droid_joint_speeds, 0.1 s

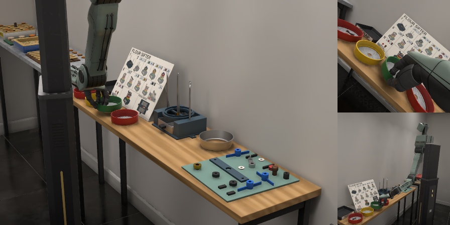R joints -107 20 62 -50 -73 86, 67 594 53, 19 12 -97, 83 52 22, 0, tips 26 46 149, 34 64 150, 5 62 148, -17 68 146. Torso joints 766. Base. Camera -81 -2009 966, 18 92 -35, 98 -19 0

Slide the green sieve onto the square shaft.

[0.00, 0.00, 0.00, 0.00, 0.00, 0.00, 1.00, 0.000, 0.000, 0.000, 0.000, 0.000, 0.000, 0.000, 0.000, 0.000, 0.000, 0.000, 0.000, 0.000, 0.000, 0.000, 0.00]
